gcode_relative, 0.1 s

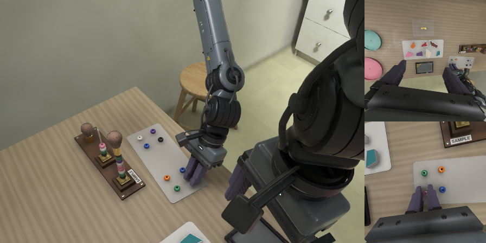R 299 -208 21, 39 -15 -91, -35 -94 0, 16. L 536 14 375, 4 -17 -98, -53 -84 12, 94. Base. Camera 753 34 759, -60 -36 -71, -52 86 0

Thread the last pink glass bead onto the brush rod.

T1 G91 G1 X0.5 Y-0.9 Z10.9 A0.0 B0.0 C0.0 S12.9
